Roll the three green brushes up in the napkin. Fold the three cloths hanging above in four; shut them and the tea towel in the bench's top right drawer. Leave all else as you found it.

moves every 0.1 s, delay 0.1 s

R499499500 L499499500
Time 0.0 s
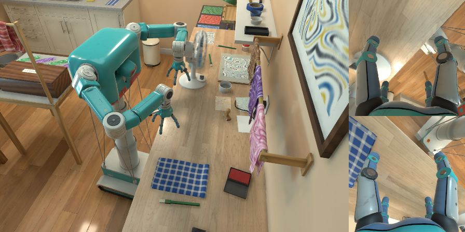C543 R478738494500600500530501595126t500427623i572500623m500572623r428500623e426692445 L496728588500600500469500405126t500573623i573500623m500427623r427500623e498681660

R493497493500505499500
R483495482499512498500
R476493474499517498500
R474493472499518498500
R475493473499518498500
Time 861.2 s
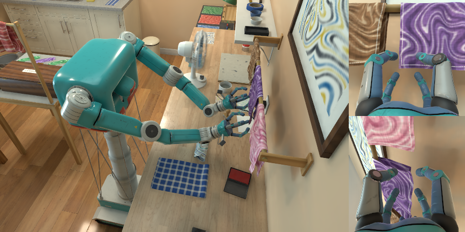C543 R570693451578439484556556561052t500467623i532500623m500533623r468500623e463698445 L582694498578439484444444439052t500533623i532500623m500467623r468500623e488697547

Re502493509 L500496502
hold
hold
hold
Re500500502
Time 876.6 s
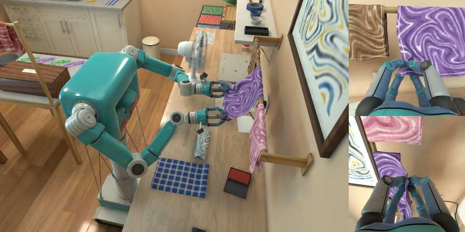C543 R547687456598482489520571568004t500490622i506500620m500508620r493500620e447736425 L556687503594483471468431435002t500508622i509500623m500493622r494500621e492716586

R499473500e504474495 L499472500e505469502
R500477500e502477496 L499478500e502474501
R499479500e500478497 L499479501e501476501
R498478500e500478497 L499478501e502474502
R498479500e500479497 L499479500e502475501
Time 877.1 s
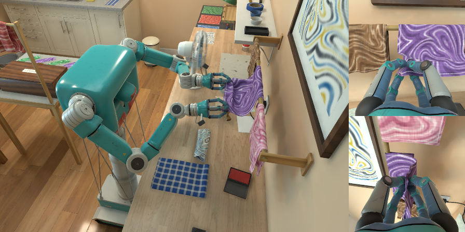C543 R547674456598483489520571568004t500490622i506500620m500508620r493500620e449722422 L556675503594483471468431435002t500508622i509500623m500493622r494500621e494701588

R499479501e501478497 L499479500e502475501
R500480501e500478496 L499479500e502475501
R499484500e498480497 L499483500e501477501
R498490500e498486497 L499490500e500483502
Le501491501
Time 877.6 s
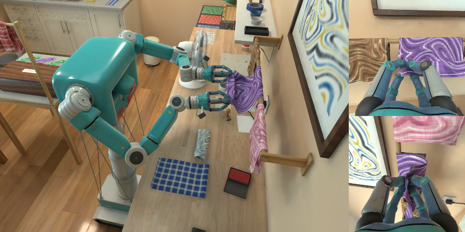C543 R547665456598483489520571568004t500490622i506500620m500508620r493500620e449711420 L556664503594483471468431435002t500508622i509500623m500493622r494500621e495687588

hold
R500498500 L499498501
hold
hold
hold
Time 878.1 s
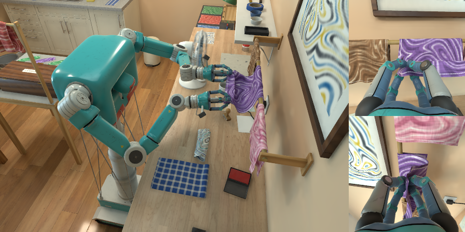C543 R547664456598483489520571568004t500490622i506500620m500508620r493500620e449709420 L556664503594483471468431435002t500508622i509500623m500493622r494500621e495685589

hold
hold
B494500500
B480500500
B466500500
B458500500
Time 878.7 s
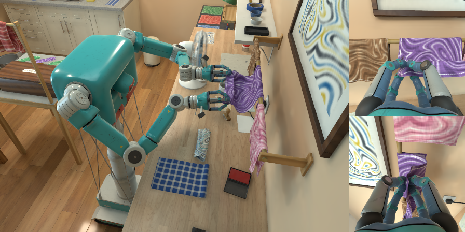C543 R546665456598483489520571568004t500490622i506500620m500508620r493500620e445709421 L554665503594484471468431435002t500508622i509500623m500493622r494500621e492685590

B458500500
B467500500
B482500500
R506502499500500500500
hold
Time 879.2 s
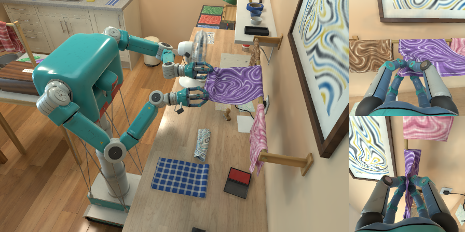C543 R525663460598482489520571568004t500490622i506500620m500508620r493500620e428709424 L534663508594483471468431435002t500508622i509500623m500493622r494500621e475685594

hold
hold
hold
hold
hold
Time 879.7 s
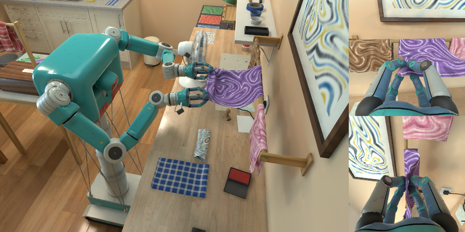C543 R526664460598482489521571568004t500490622i506500620m500508620r493500620e427709425 L534664508594483471468431435002t500508622i509500623m500493622r494500621e474685594

hold
hold
hold
hold
hold
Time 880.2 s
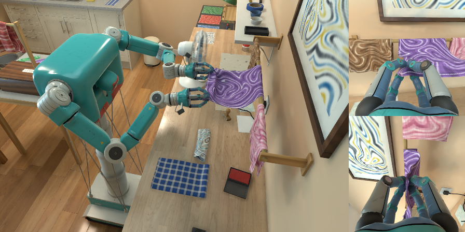C543 R526664460598482489520571568004t500490622i506500620m500508620r493500620e427709425 L535664508594483471468431435002t500508622i509500623m500493622r494500621e474685594

hold
R495499500501498505500 L492499501500501506500
R492501499501495510500 L486501501499501512500
R490500499501494511500 L483501500499501514500
R491501499501494511500 L483502499500502514500
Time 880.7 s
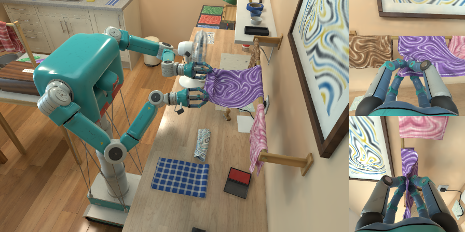C543 R525665460599489492513571569004t500490622i506500620m500508620r493500620e428708422 L532665508595491471473428436002t500508622i509500623m500493622r494500621e474684594

R491501499501494512500 L483501500500502514500
R491501499501495512500 L484501501500502514500
R491501499501495512500 L484501501500502515500
R491501499501494512500 L484502501499502515500
R491500499501494512500 L484502501499501514500
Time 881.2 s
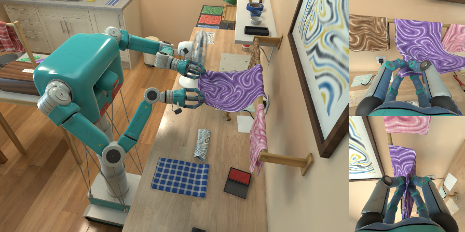C543 R521667460599511503490570570004t500490622i506500620m500508620r493500620e429704415 L524667508593516467491423436002t500509622i509500623m500493622r494500621e476682594

R491501499501494512500 L484501501500501514500
R491501500501494511500 L484501500500502514500
R492501499502494511500 L484501500499502514500
R492502500501494512500 L484502501499501515500
R492502499501495512500 L485502501500501515500e504488499
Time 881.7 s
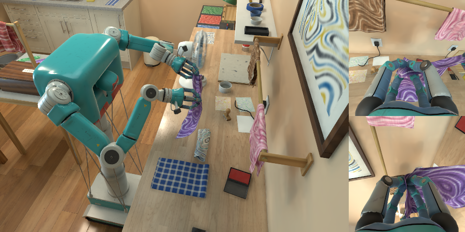C543 R516669459594532514468564569004t500490622i507500620m500508620r493500621e430698410 L516669508585539464509423437002t500508622i509500623m500494622r494500621e477680592

R492501499501495512500 L485502501500502515500e504486500
R493501500501494512500i486500491 L485501500499501514500e504486501
R495500500499494509500 L484501498497497513500e504488496
R496501499498494507500 L484500497496493512500e504490490
R497501500497493505500 L484500495496492511500e503493486
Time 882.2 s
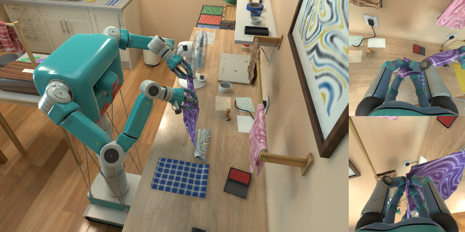C543 R513671460583550523448555565003t500491622i507500621m500507619r492500621e433693408 L508671508572559463529426439002t500509622i509500623m500494622r494500621e479673591

R498500500497493505500m500488493r516500490 L484500494495491511500e503491487
R498500501497493505500 L484500494495491511500e504486490
R498500501497493505500 L483501495495491511500e504484492
R498500501497493505500 L484500495496491511500e503486491
R498499500497494505500 L485500495496492510500e502488491
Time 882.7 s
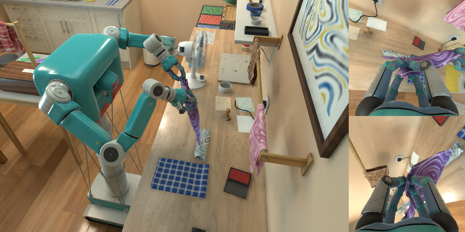C543 R512672460574560531435553555002t500491622i507500620m500506619r491500622e434689406 L499673505564570468553430452002t500509622i509500623m500494622r494500621e481667585

R498500500 L490499497497495506500e501493495
R498499501499499501500
L498498501500500501500
L499499500
R499499500
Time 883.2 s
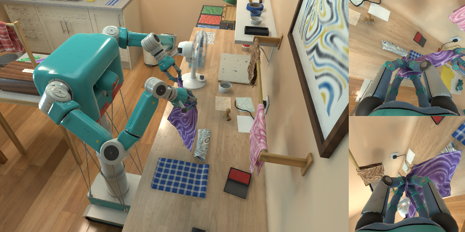C543 R511672460570564533430551550002t500491622i507500620m500506619r491500622e435686406 L495673504559575470563434459002t500509622i509500623m500494622r494500621e481664583

hold
hold
hold
hold
hold
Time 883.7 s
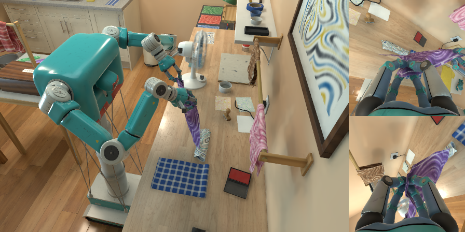C543 R511673460570564533430551550002t500491622i507500620m500506619r491500622e435686406 L496673503559575470563434459002t500509622i509500623m500494622r494500621e481664582

hold
R499499501499497502500 L492499498498497504500e501494498
R498500501498494504500 L486500496496493509500e501490494
R498500500497493505500 L484500495495491511500e501487493
R498500500497493505500 L484500495495491511500e501487495
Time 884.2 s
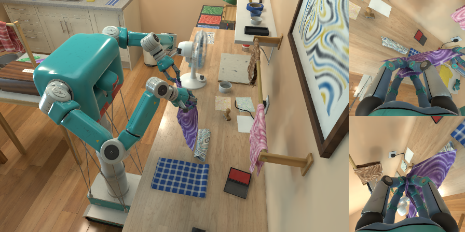C543 R511673460566566535426550546002t500491622i507500620m500506619r491500622e435685406 L493673503555578471569437464002t500509622i508500623m500494622r494500621e481662581

R498500501497494505500 L484500495495491511500e501488496
R498500501497494505500 L484500495495491511500e501490497
R497501501496493505500 L483501495495492511500e500491495
R498500501497493505500 L483500494495492511500e501489498
R498500500497493505500 L484500495495491511500e501488498
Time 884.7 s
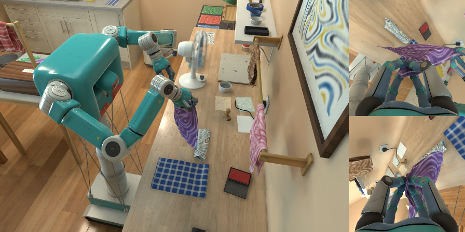C543 R510674460555574538417545533002t500491622i507500620m500506619r491500622e438681406 L484675500544585471585451482002t500509622i508500623m500494622r494500621e482656579

R498500501497493505500e501494500 L485500495495491511500e500488499
R497500501497494505500 L484501494495491511500e500490500
R497502502496494505500 L484502494495491511500e500493499
R497501503496493503500 L485501492494491511500e500499497
R497502504495492502500 L486503491493491510500
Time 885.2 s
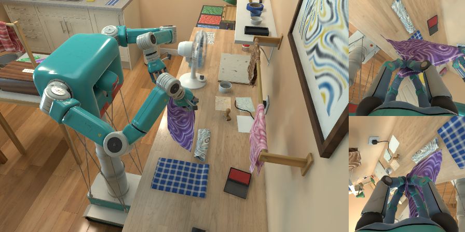C543 R509675461543581539410538520002t500491622i507500620m500506619r491500622e440677407 L476676496531590470595468502002t500509622i508500623m500494622r494500621e482650578

R496504504495492501500 L486504490492491510500
R496501504495492500500 L486503489492491510500
R495503504495492501500 L486504488492491510500
R495503505495492501500 L487504488492490510500
R496504505495492500500 L487504488492490510500
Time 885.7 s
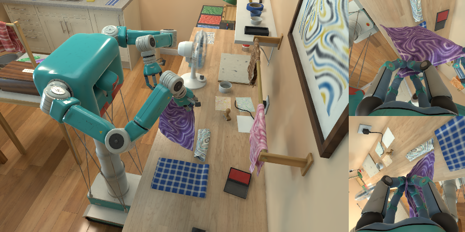C543 R508678462535586538407537503002t500491622i507500620m500506619r491500622e441674409 L469678490519590461597488521002t500509622i508500623m500494622r494500621e482655575

R496503505495492500500 L487504489492490510500
R495503505495492501500 L486504488492491510500
R495503505494492501500 L487504489492491509500
R496503505494492500500e502489498 L487504489492490509500
R496503505495492500500 L486504489492490510500
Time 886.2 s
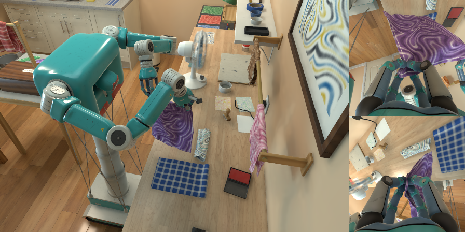C543 R506680465529590534407535486002t500491622i507500620m500506619r491500622e443672411 L462681484511586451592510538002t500509622i508500623m500494622r494500621e481663572

R495502504495492501500 L486504488492490510500
R495503504495492501500i485500491e502493501 L487504489493491509500
R497501503 L492502494495495506500
L496500498
hold
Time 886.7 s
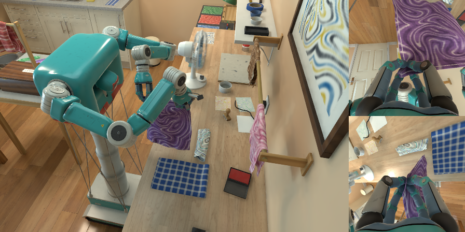C543 R504683467524593529410532471002t500491621i507500621m500506619r491500622e444668410 L456683478506581441581530550002t500509622i508500623m500493622r494500621e480670569

hold
hold
hold
hold
L499499501
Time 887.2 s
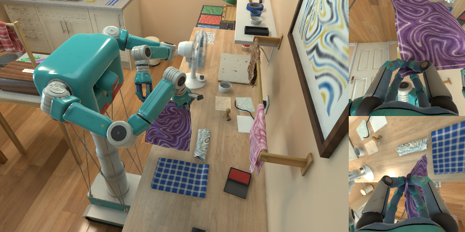C543 R504683467524593530410532471002t500491621i507500621m500506619r491500622e444668410 L456684478505581441581531549002t500509622i508500623m500493622r494500621e480671569

hold
hold
hold
hold
hold
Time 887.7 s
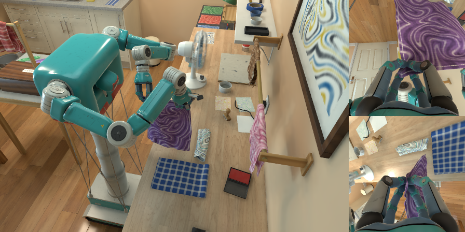C543 R504683467524593530410532471002t500491621i507500621m500506619r491500622e444668410 L456684478506581441581531549002t500509622i508500623m500493622r494500621e480671570

hold
hold
hold
hold
hold
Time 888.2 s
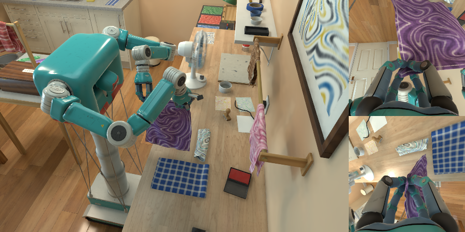C543 R504683467524593530410532471002t500491621i507500621m500506619r491500622e444668410 L456684478506581441581531549002t500509622i508500623m500493622r494500621e480671570

hold
hold
hold
hold
hold
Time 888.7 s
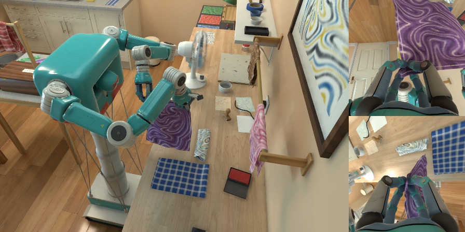C543 R504683467524593530410532471002t500491621i507500621m500506619r491500622e444668410 L456684478506581441581531549002t500509622i508500623m500493622r494500621e480671570

hold
hold
hold
hold
hold
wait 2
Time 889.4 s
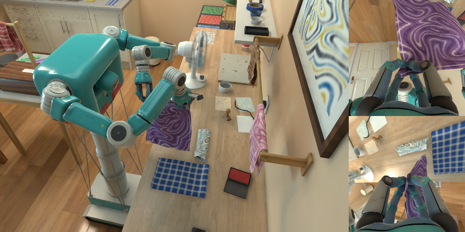C543 R504683467524593530410532471002t500491621i507500621m500506619r491500622e444668410 L456684478506581441581531549002t500509622i508500623m500493622r494500621e480671570

hold
hold
hold
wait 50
R499509500 L498509500501499500500
R499519500501500500500 L499519500502499499500
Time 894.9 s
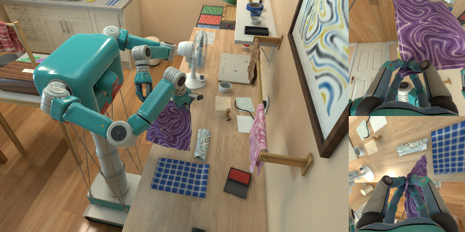C543 R504683467524593530410532471002t500491621i507500621m500506619r491500622e444668410 L456684478506581441581531549002t500509622i508500623m500493622r494500621e480671570

R500523502 L500522501503500499500
R501520504501500499500 L500520504
R501516508501500499500 L501517508502500500500
R500513511 L501513511503500499500
R501510514501500500500 L501510513503500499500
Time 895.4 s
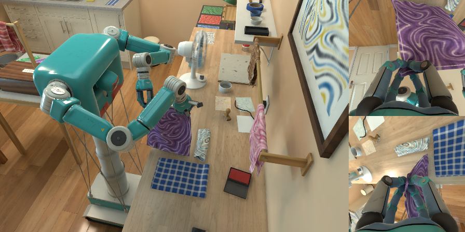C543 R505694468524592531410533472002t500491621i507500621m500506619r491500622e442675410 L457694480506583444581528551002t500509623i508500623m500493622r494500621e479676572

R502509515502500500500 L502509515503500499500
R502508516 L502508516503500500500
R502507516501500499500 L502507515503500500500
R502508515501500499500 L502508515503500499500
R502509515t500510494 L501508515503500499500
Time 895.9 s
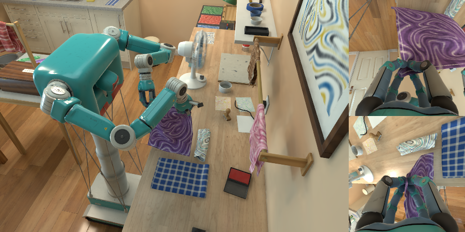C543 R506699476524591533410534473002t500491621i507500621m500506619r491500622e443678415 L458700487507586449582524553002t500509622i508500623m500493622r494500621e478678579

R502509515501500500500 L502509515503500499500
R502509516501500499500 L502510516503500500500
R502510515501500499500 L502510515503500500500
R501511515 L501511514503500499500
R502511515501500500500 L502511515503500499500
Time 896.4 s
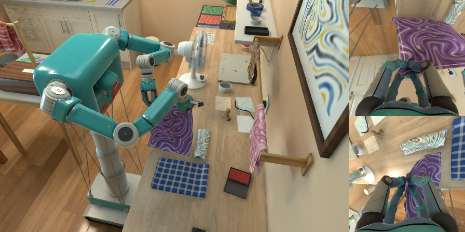C543 R508705484525590535410535473002t500491621i507500621m500506619r491500622e444680420 L460706495508588454582521554002t500509622i508500623m500494622r494500621e478679586

R502511515 L502510515503500499500
R502511515501500499500 L502511515503500500500
R501511515501500499500 L502511514503500500500
R502510514 L502510514503500499500
R502510514501500500500 L501511514
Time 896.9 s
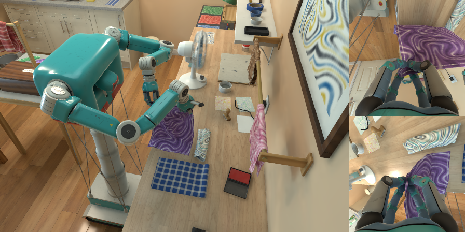C543 R510712492525590536410536474002t500491621i507500621m500506619r491500622e445683426 L462712503509591459582517555002t500509622i508500623m500494622r494500621e476681593

R502511514502500499500 L502511514503500500500
R501512514 L502511514503500501500
R501511513501500499500 L502511513503500501500
R501511513502500500500 L501512513503500500500
R501512513 L502512513504501500500
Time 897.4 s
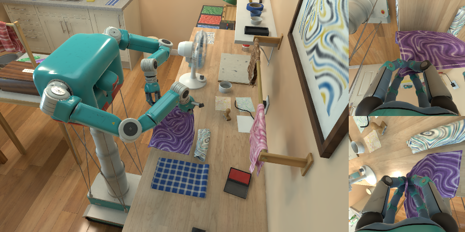C543 R511718500526589538411537475002t500491621i507500621m500506619r491500622e445686432 L463719511509593463582514555002t500509622i508500623m500494622r494500621e474683600

R501512512501500500500 L502512512504501501500
R502511512501500499500 L502511512503500501500
R502512513502500499500 L502511512503500501500
R501512513 L502511513503500501500
R501511513 L502512513503500500500
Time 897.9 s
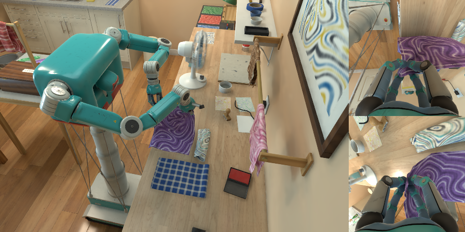C543 R512726507526587541411538476002t500491621i507500621m500506619r491500622e444688438 L464726517507595469583512555002t500509622i508500623m500494622r494500621e471684605

R501511512501500499500 L502512513503500500500
R501511513502500499500 L502512513503501501500
R502512513502500500500 L502511513503501501500
R502512513 L501511512503500501500
R502511513501500499500 L501512513504500501500
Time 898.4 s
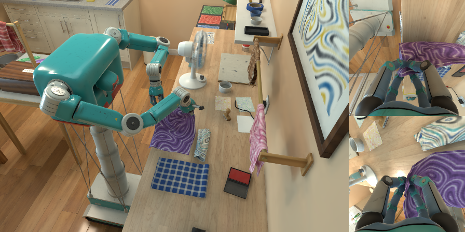C543 R514733513526586543411539477002t500491621i507500621m500506619r491500622e444690445 L466733524505596474583510555002t500509622i508500623m500494622r494500621e469684611

R501510512501500499500 L502511512
R500506507 L501506507502500500500
hold
R499499500
hold
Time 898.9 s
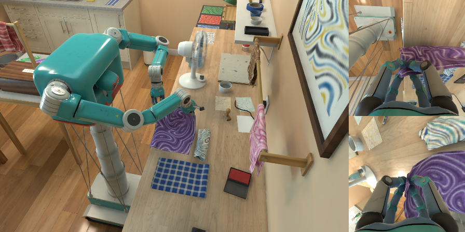C543 R515737518527585544411540477002t500491621i507500621m500506619r491500622e443690450 L467738529505597478583508555001t500509622i508500623m500494622r494500621e467685613

hold
hold
hold
hold
hold
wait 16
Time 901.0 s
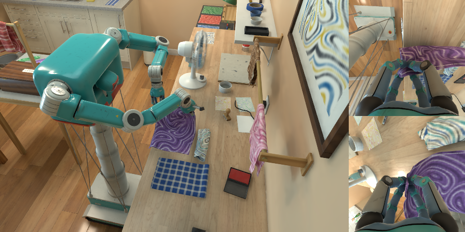C543 R515737518527585544411540477002t500491621i507500621m500506619r491500622e443690450 L467738529505598478583508555001t500509622i508500623m500494622r494500621e467685613

hold
hold
hold
hold
hold
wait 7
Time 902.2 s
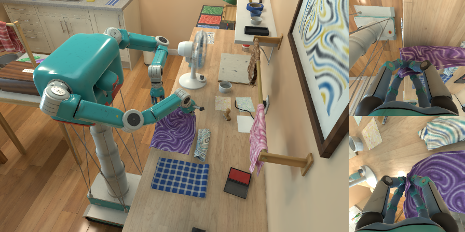C543 R515737518527585544411540477002t500491621i507500621m500506619r491500622e443690450 L467738529505598478583508555001t500509622i508500623m500494622r494500621e467685613

hold
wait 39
R498498494499500500500 L498499494500501500500
R497498487498501501500 L497499488501501500500
R496499484498501501500 L496498485502501499500
R496499484497501500500 L497498485
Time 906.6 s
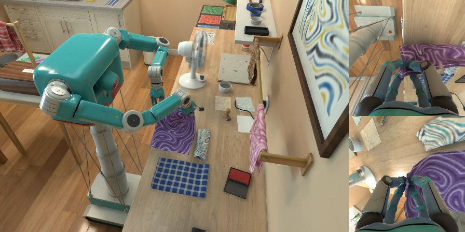C543 R514737516527586543411539477002t500491622i507500621m500506619r491500622e443691448 L466738527504598479583508555001t500509622i508500623m500494622r494500621e469686610

R496500485497500500500 L497500486502501500500
R497501486497500501500 L496501486
R497503486497500501500 L496504485502500500500
R497506486497501501500 L497507486
R496508486497501501500 L497509487501501500500
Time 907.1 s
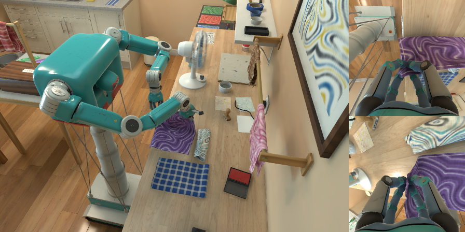C543 R513738507526589538410537476002t500491622i507500621m500506619r491500622e443692441 L465739519504598482584506554001t500509622i508500623m500494622r494500621e471688600

R496509487497500501500 L496509487501501500500
R497510487497500501500 L496510487502501500500
R497510487497500501500 L497510487502500500500
R497510486496500501500 L497510487502500500500
R496510487497500501500 L496510487
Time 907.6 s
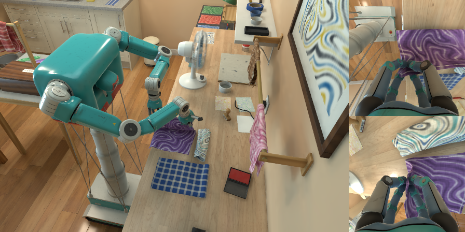C543 R511744500524591533409534475002t500491622i507500621m500506619r491500622e441694438 L464745512504599485585505553001t500509622i508500623m500494622r494500621e472691592

R496510487497500501500 L496510487501501500500
R496510488497500501500 L496510487502501501500
R497510488497501501500 L496510488
R497510488497501501500 L497510488502500500500
R497509488497500501500 L497509489502500500500
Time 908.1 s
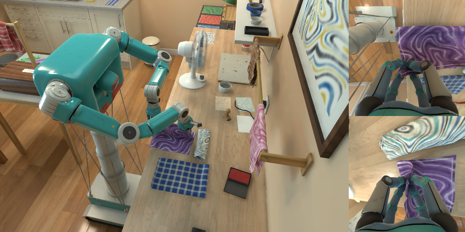C543 R510750493523593528408530473002t500491622i507500621m500506619r491500622e440696435 L462751505503599488585504552001t500509622i508500623m500494622r494500621e471694583

R497508489497499501500 L497508490502501500500
R497508490 L497509491502501501500
R497508491498500500500 L497508491502500501500
R497508490497500500500 L497508490503500500500
R497507490497500501500 L497508491503501500500
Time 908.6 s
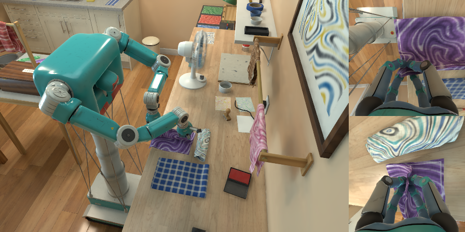C543 R509756487521595524408528472002t500491622i507500621m500506619r491500622e439697433 L461757499502600492585503552001t500509622i508500623m500494622r494500621e470697575

R497508490498500501500 L497508491502501501500
R497508491498500501500 L498508491502501501500
R497508491498499501500 L498508491503501500500
R497508491497499501500 L497508491503501500500
R498508491 L497508491502500500500
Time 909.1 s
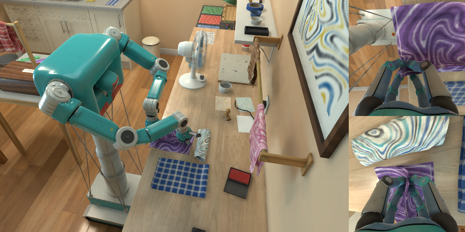C543 R508761481519596519408525470002t500491622i507500621m500506619r491500622e438698431 L460762494501600497586501550001t500509622i508500623m500494622r494500621e468698567

R498507492498500500500 L498507492502500500500
R497506493498500500500 L498506493
R497505493498500500500 L498505494
R498504494498501501500 L498505494500501500500
R499504495498501501500 L498505495
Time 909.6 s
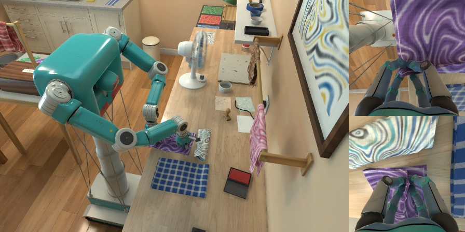C543 R507765477519597516408523469002t500491622i507500621m500506619r491500622e437700430 L459766490500600500587500550001t500509622i508500623m500494622r494500621e465699561

R499503495 L498504495
R498503495499500500500 L498503495
R498502497499500500500 L498502497
hold
hold
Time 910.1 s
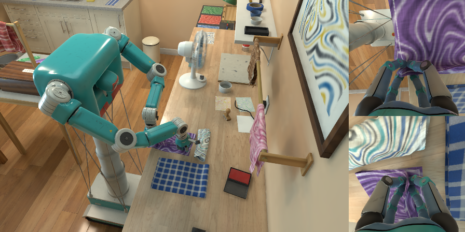C543 R506768474518597513407521469002t500491622i507500621m500506619r491500622e437700430 L459768487500600500587500549001t500509622i508500623m500494622r494500621e464700559

hold
hold
R499498500
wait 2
R499500497 L499501500
R499501495 L499501499
R499501496 L498501498t500491495i485500491m500512493r512500493
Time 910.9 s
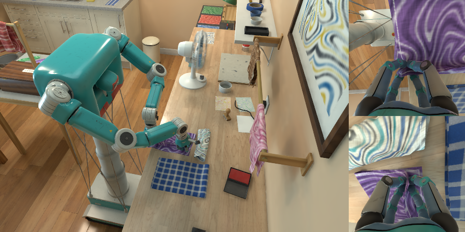C543 R506768474518598513407521469002t500491622i507500621m500506619r491500622e437700430 L459768487500600500587500549001t500509622i508500623m500494622r494500621e464700558

R499500497 L498501498t500499498i496500497m500502498r502500498
Rt500507496i490500494m500492496r512500493 L499501499t500503500i503500500m500495501r495500501
R499498498t500499499i500500499m500502501r501500498 L499500499t500505500i506500500m500493501r493500501
Rt500494501i507500502m500509503r494500501 L499499499t500507501i508500500m500491501r491500501
R499499499t500493501i509500502m500511503r493500501 L499499498r493500501
